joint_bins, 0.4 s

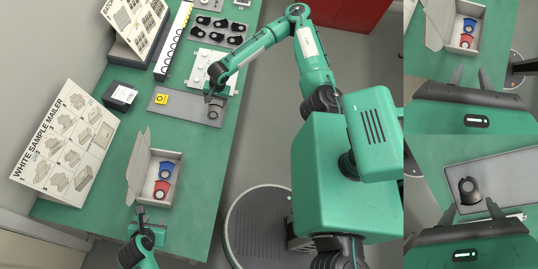R joints 103 83 -122 123 81 -73 -40, 422 -432 66, 0 0 -100, 99 -16 0, 73. L joints 99 48 -106 103 119 -55 -48, 580 140 179, -2 -56 -83, -100 3 1, 39. Torso joints 619. Base. Camera 425 306 1143, 3 -47 -88, -99 -11 2

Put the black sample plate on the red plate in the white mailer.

114 122 123 123 119 144 119 169 128 128 128 128 128 128 128 91 128 128 128 128
